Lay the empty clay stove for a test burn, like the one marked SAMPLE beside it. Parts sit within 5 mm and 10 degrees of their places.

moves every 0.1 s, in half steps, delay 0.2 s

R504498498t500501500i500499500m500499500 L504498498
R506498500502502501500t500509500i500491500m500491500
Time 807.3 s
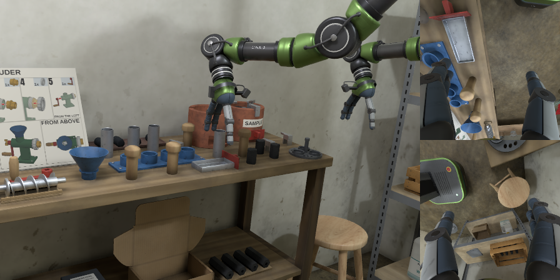C515 R641580648500600500464500593126t500425646i512574647m488574647e692498604 L516581567500600500536500407126t500575645i512426647m488426647e585508543

R507500504503506503500t500512500i500488500m500488500
R513500506505512504500t500511500i500489500m500489500
R521502510506520505500t500510499i500490499m500490499
R535502512508532507500t500511500i500489500m500489500
R549502516508546507500t500511500i500489500m500489500
R570500514506560508500t500512500i500488500m500488500
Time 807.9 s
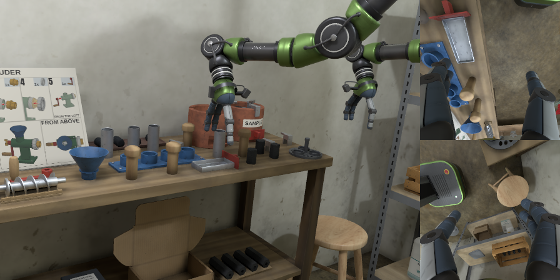C515 R642581649498600502470497595104t500439646i512560647m488560647e695501603 L516581567500600500536500407126t500575645i512426647m488426647e585508543

R591498511503574505500t500511500i500489500m500489500
R612496505499580502500t500511500i500489500m500489500
R625494500494582500500t500511500i500489500m500489500
R619496497491574498500t500507499i500494499m500494499 L501496498
R605500498493562496500t500503500i500497500m500497500
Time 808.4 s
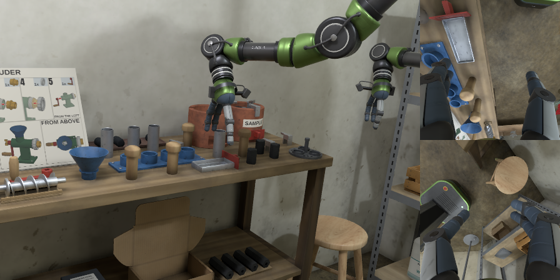C515 R661581653497600507524494597067t500457646i512541647m488541647e716517592 L516581567500600500536500407126t500575645i512426647m488426647e585508543

R578502499493544496500t500506499i500495499m500495499
R552504501497528497500t500515497i500488498m500488498
R530502499498514499500t500505500i500496500m500496500
R514500499t500496501i500502501m500502501
hold
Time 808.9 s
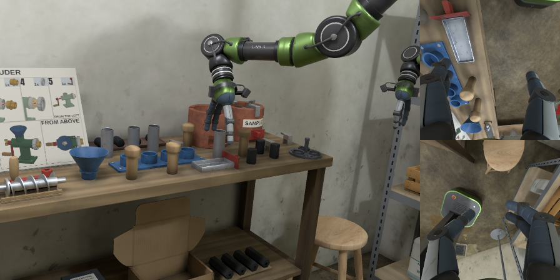C515 R679581652501600502558498581048t500468645i512533646m488533646e725521586 L516580566500600500536500407126t500575645i512426647m488426647e584507543

L504498498
R503500500500500500500t500498500
hold
hold
B502502503
B507508511
